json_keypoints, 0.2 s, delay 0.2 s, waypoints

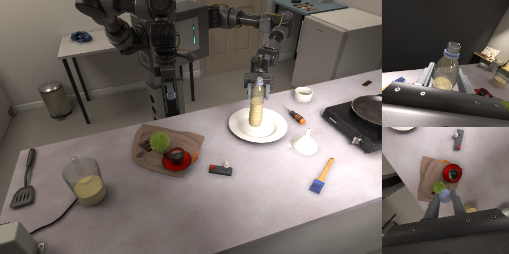R 532 -308 319, 0 0 -100, 89 -46 0, 29. L 689 -32 272, 68 -73 -9, -73 -68 0, 52. Base. Camera 1246 -685 796, -66 42 -62, 57 82 -6
{"right": {"points": [532.2, -307.3, 438.6, 510.3, -296.7, 318.6, 553.7, -319.0, 318.6]}, "left": {"points": [608.2, 55.8, 283.1, 662.9, -56.3, 272.1, 715.7, -7.5, 271.8]}, "base": [0.0, 0.0, 0.000]}

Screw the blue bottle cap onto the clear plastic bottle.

{"right": {"points": [529.8, -310.7, 438.6, 509.0, -300.2, 318.6, 550.4, -322.0, 318.6]}, "left": {"points": [610.4, 6.4, 283.1, 665.0, -105.6, 272.1, 716.9, -58.2, 271.8]}, "base": [0.0, 0.0, 0.061]}
